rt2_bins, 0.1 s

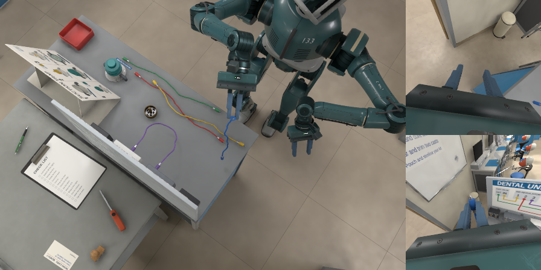R 606 6 1447, 81 42 -41, 47 -88 1, 13. L 446 269 1060, 45 42 -79, 67 -74 0, 47. Base. Camera 971 121 2431, -26 -15 -95, -55 84 2

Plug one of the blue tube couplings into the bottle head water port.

0 128 128 128 128 128 128 254 128 128 128 128 128 128 146 133 135 126
